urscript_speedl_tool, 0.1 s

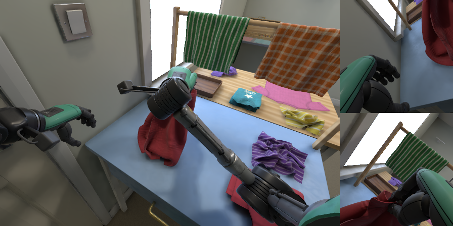R 35 255 421, 12 82 56, 18 -57 80, 0, tips 16 36 123, 21 48 125, 4 46 125, -12 47 122, -27 49 109. L -237 345 306, 7 97 24, -29 25 -92, 50, tips 15 -14 125, 21 -79 126, 4 -79 125, -13 -80 122, -28 -82 109. Base. Head -20 32. Camera 1280, 3 64 77, 100 -5 0

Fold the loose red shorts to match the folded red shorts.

speedl(in_tool([0.000, 0.000, 0.000, 0.00, 0.00, 0.00]), a=5) # right
rq_move(254) # right
set_thumb([0.000, 0.000, 0.000]) # right
set_index([0.000, 0.000, 0.000]) # right
set_middle([0.000, 0.000, 0.000]) # right
set_ring([0.000, 0.000, 0.000]) # right
set_little([0.000, 0.000, 0.000]) # right
speedl(in_tool([0.000, 0.000, 0.000, 0.00, 0.00, 0.00]), a=5) # left
rq_move(122) # left
set_thumb([0.000, 0.000, 0.000]) # left
set_index([0.000, 0.000, 0.000]) # left
set_middle([0.000, 0.000, 0.000]) # left
set_ring([0.000, 0.000, 0.000]) # left
set_little([0.000, 0.000, 0.000]) # left
set_base([0.000, 0.000, 0.00])
set_head([0.00, 0.00])
